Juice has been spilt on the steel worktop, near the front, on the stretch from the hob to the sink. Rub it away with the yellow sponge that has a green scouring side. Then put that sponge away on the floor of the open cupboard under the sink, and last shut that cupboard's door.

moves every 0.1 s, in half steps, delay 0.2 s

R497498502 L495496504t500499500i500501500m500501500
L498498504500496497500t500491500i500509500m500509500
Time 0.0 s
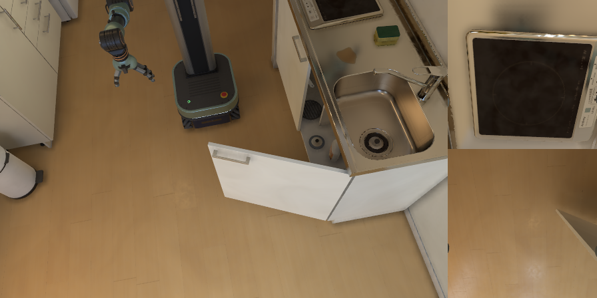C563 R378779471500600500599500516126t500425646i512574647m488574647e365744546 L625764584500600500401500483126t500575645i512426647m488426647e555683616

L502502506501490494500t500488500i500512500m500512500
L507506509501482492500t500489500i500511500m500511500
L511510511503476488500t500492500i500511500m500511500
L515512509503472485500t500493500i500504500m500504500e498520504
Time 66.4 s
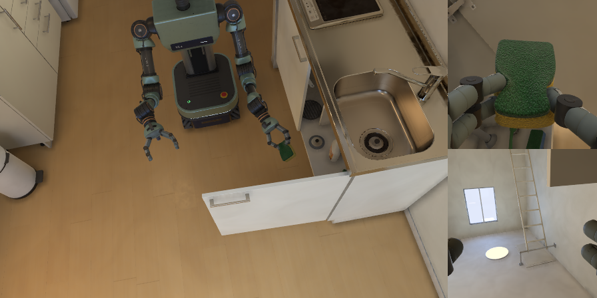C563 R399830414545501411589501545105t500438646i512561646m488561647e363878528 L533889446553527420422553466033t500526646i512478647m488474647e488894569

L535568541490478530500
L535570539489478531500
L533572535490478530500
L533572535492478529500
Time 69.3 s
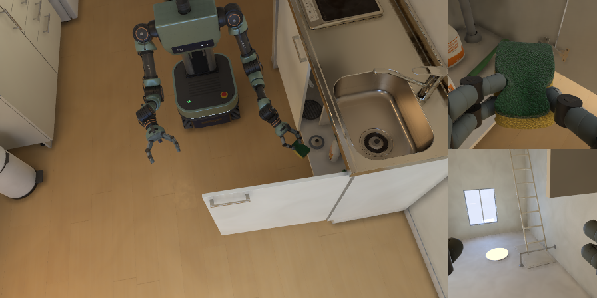C563 R399838414545501411589501545105t500438646i512561646m488561647e363886528 L552937468563547438430500428033t500526646i512478647m488474647e497905581

R500538503e503540500 L500536500e500540497
R501536502e502538499 L498536501e502540499
R500536500e502540499 L498536501e502540499
R498538501e502540499 L500536500e502540499
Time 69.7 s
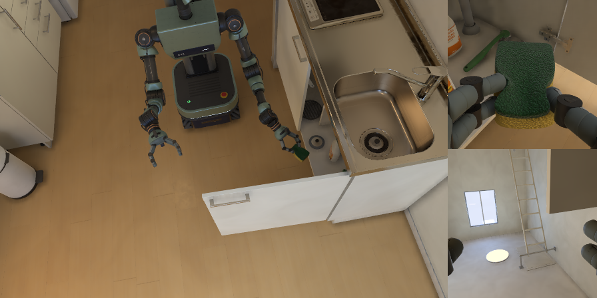C563 R399848414545501411589501545105t500438646i512561646m488561647e363895529 L552947468563547438430500428033t500526646i512478647m488474647e496914581

R498540501e500542500 L501540502e500542497
R498540501e502542499 L501538502e502542499
R500538503e502540499 L500538500e499542498
R500538503e501542502 L498540501e499540498
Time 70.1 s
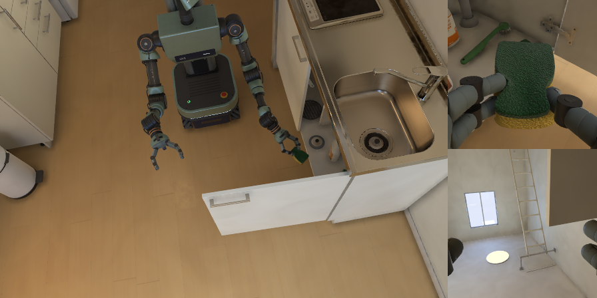C563 R399857414545501411589501545105t500438646i512561646m488561647e363904529 L552956468563547438430500428033t500526646i512478647m488474647e496923581

R500538500e502540499 L498538501e499540498
R500540500e502540499 L500538500e499540498
R500536503e502540499 L500536500e502540499
R500538503e500542500 L501538502e500540500
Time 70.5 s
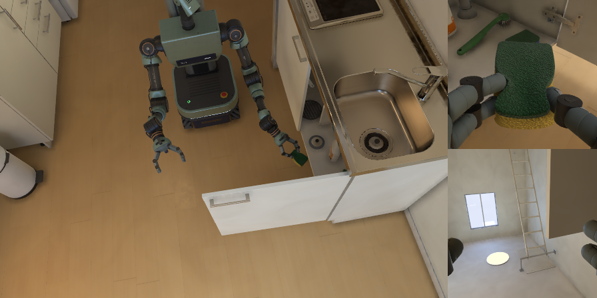C563 R399866414545501411589501545105t500438646i512561646m488561647e363913529 L552965468563547439430500428033t500526646i512478647m488474647e496932581

R498538501e500540500 L500538503e500540500
R498538501e502540499 L498538501e499540498
R498538501e502540499 L500536500e500540497
R500536500e502540499 L500536500e500540497
